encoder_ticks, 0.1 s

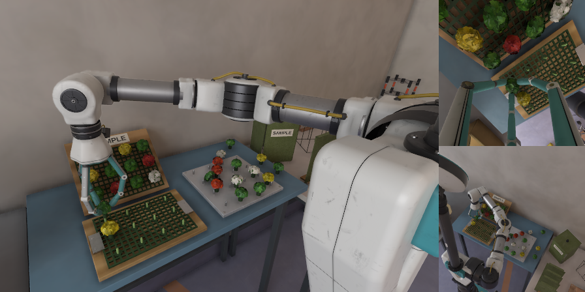R joints 90 -13 -83 52 -98 94 40, 530 255 895, 0 0 -100, -91 -42 0, 29, tips 0 -20 198, 18 10 199, -20 11 199. Torso joints 303. Base. Camera -32 310 1345, 71 -53 -47, -57 -82 6
3076,1896,1100,2641,936,3114,2508,29,0,-20,198,18,10,199,-20,11,199,303,0,0,2048

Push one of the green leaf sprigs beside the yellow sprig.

3074,1894,1099,2639,935,3112,2507,14,0,-12,197,8,4,196,-8,4,195,303,0,0,2048
